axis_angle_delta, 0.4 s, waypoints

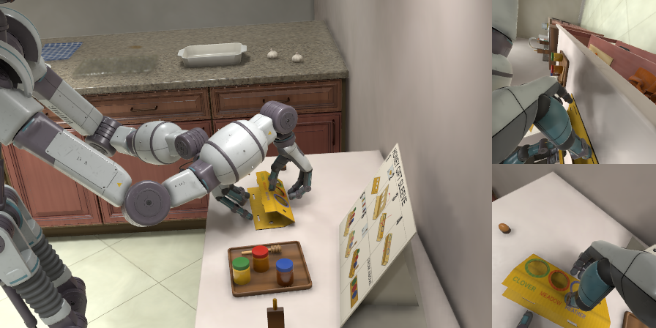R 769 -172 922, -42 11 -90, 89 -12 -43, 43, tips 21 26 153, 30 89 155, 6 89 154. L 654 -165 888, 73 -14 -67, 18 98 0, 72, tips 25 5 154, 24 -120 155, 9 -54 92. Camera 330 -1685 1815, 19 87 -45, 97 -25 -7

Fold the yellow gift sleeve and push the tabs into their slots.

right position: 0.3 0.0 0.0; rotation: -0.17 -0.92 -0.35 1.5; thumb: 0.1 0.0 0.0; index: 0.0 -0.1 0.0; middle: 0.0 0.0 0.0
left position: 3.4 -1.2 -0.4; rotation: 0.00 0.14 0.99 2.0; gripper: 7.1; thumb: -0.4 -0.1 0.0; index: -0.2 0.0 0.0; middle: -0.1 0.0 0.0
